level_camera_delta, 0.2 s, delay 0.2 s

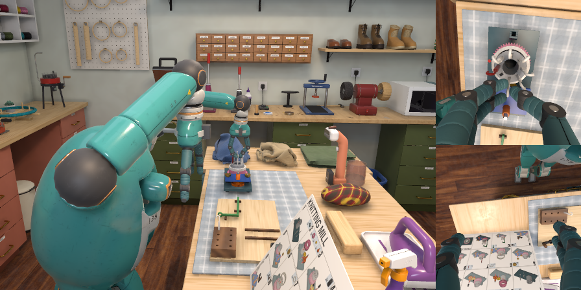R -59 322 741, 0 100 0, 9 0 100, 126, tips 0 -75 146, 12 74 147, -12 74 147. L 96 520 1493, -4 100 2, 100 4 1, 2, tips 0 10 146, 12 -8 147, -12 -9 147. Base. Camera 1540, 0 30 95, 100 -1 0

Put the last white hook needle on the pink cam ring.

R500500500 L501491501500500500502t500502500i500499500m500500500 B500500500
